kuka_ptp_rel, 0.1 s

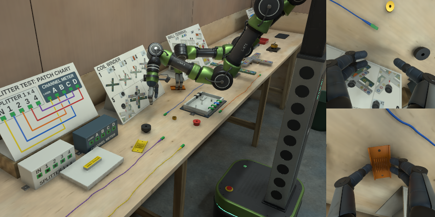R joints -41 34 59 -38 -93 -91, 564 113 20, -3 3 -100, -64 77 4, 40, tips 0 -28 145, 12 29 147, -12 28 146. L joints 24 18 96 -43 -110 -104, 489 479 90, -1 0 -100, -45 90 0, 54, tips 0 36 134, 12 -35 135, -12 -35 136. Torso joints 637. Base. Camera -313 1597 785, 49 -74 -47, -83 -56 2

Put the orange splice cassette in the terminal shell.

R: PTP_REL {A1 0.01, A2 -0.08, A3 0.05, A4 0.16, A5 0.06, A6 0.20}
R: GRIP(25.2)
